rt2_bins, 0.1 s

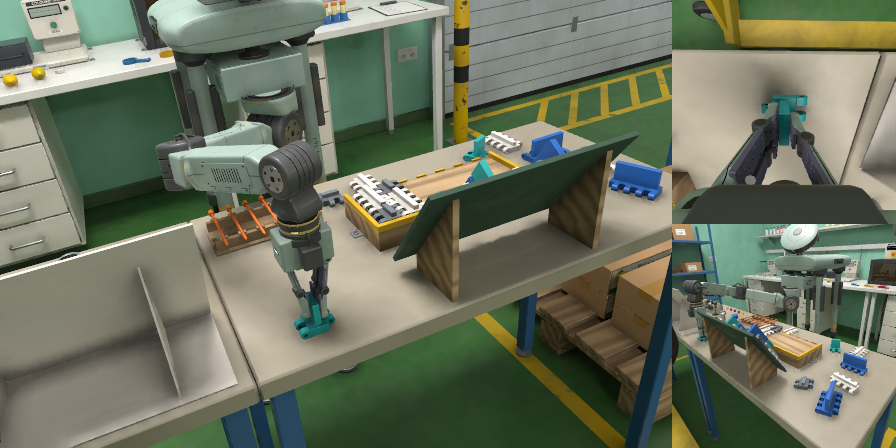R 810 -134 886, 0 0 -100, 1 -100 0, 11. Base. Camera 1515 -328 1462, -81 29 -51, 39 91 -10

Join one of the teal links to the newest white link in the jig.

0 128 129 132 128 128 128 255 128 128 128
